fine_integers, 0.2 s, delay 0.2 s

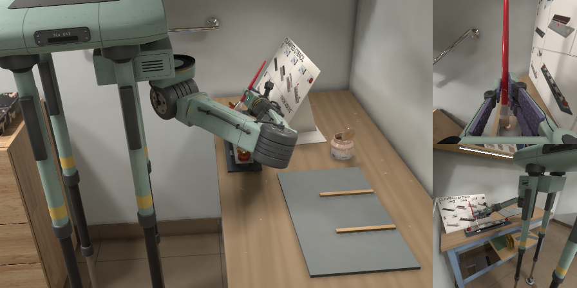R 513 294 134, -5 100 -5, 85 2 -52, 12. Base. Camera 150 -1249 809, 13 86 -49, 98 -17 -4
51286,29428,13373,-14371,-8601,-7408,1210,0,0,0

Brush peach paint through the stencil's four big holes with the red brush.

51632,29234,13258,-14344,-8577,-7423,29,-14,-7,1
